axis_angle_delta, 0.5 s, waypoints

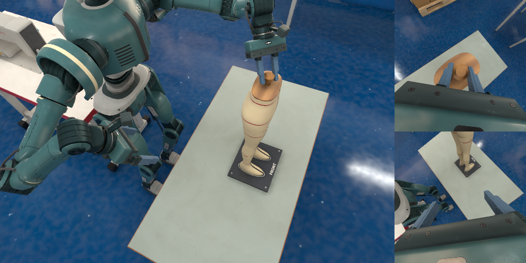R 332 -296 563, 24 52 -82, 90 -43 0, 108. L 571 64 582, 40 -44 -80, -74 -67 -1, 33. Base. Camera 662 -525 1175, -29 46 -84, 89 45 -6

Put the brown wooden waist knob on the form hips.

right position: 0.0 0.0 0.0
left position: 0.0 0.0 -0.1; rotation: 0.02 -0.01 -1.00 3.6; gripper: 4.7
base: 0.0 0.0 0.0
